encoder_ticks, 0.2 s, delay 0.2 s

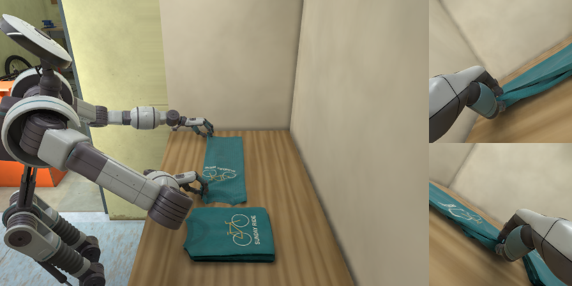R joints 82 43 -109 122 -19 -98 112, 626 -142 38, 57 -16 -81, 78 -21 59, 2, tips 23 52 151, 29 75 155, 6 73 154. L joints 54 46 -38 70 111 -18 -59, 897 381 34, 52 -25 -81, -74 34 -58, 2, tips 25 -52 151, 31 -74 155, 6 -73 154. Torso joints 498. Base. Camera 163 -1316 994, 36 80 -48, 91 -42 -1
2977,2537,806,3433,1827,935,3328,2,23,52,151,29,75,155,6,73,154,2665,2566,1612,2844,3310,1843,1373,2,25,-52,151,31,-74,155,6,-73,154,498,0,0,2048

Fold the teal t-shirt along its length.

2962,2527,795,3464,1805,898,3323,0,25,74,142,29,54,147,7,65,151,2618,2605,1633,2897,3327,1852,1372,0,25,-72,142,30,-54,146,6,-63,150,498,0,0,2048
